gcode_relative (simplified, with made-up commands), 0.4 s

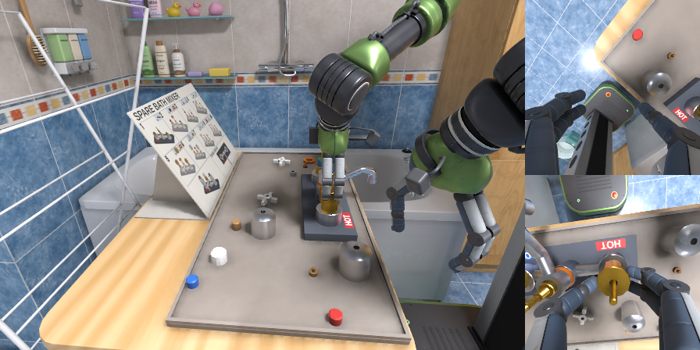R 490 85 108, -3 0 -100, 3 100 -1, 36, tips 0 -27 145, 12 27 146, -12 26 146. L 380 295 143, 0 0 -100, 61 -79 0, 74, tips 0 46 145, 12 -45 146, -12 -45 147. Base. Camera 567 650 406, 11 -90 -43, -99 -11 -3

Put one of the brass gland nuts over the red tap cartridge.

T1 G91 G1 X0.7 Y0.8 Z-0.4 A0.7 B-0.2 C16.1 S39.9
T1 M100 (thumb) 0.0 -27.6 9.1
T1 M100 (index) 0.0 23.8 6.9
T1 M100 (middle) 0.0 21.5 6.0
T2 G91 G1 X0.0 Y0.0 Z0.0 A0.0 B0.0 C0.0 S73.8
